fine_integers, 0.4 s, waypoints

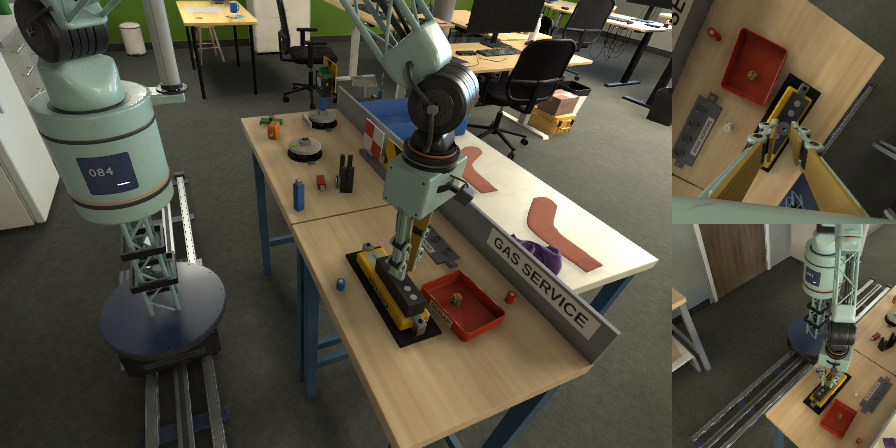R 761 570 117, -1 0 -100, 39 -92 0, 24. Camera 1197 209 646, -71 33 -62, 38 92 5
76100,56959,11733,30743,6276,-93,2393

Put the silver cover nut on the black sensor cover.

76113,56968,11522,30757,6276,-74,1850
